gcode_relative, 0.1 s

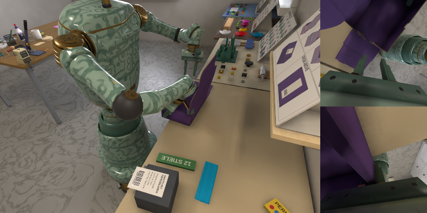R 377 -72 765, -45 3 -89, -13 -99 4, 11. L 413 195 858, -4 -22 -97, -95 -29 10, 39. Base. Camera 654 -686 1360, -35 70 -63, 91 40 -7

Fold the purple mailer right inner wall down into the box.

T1 G91 G1 X0.0 Y0.0 Z0.0 A0.0 B0.0 C0.0 S8.7
T2 G91 G1 X-7.1 Y14.8 Z-0.8 A-2.9 B1.5 C5.6 S36.2
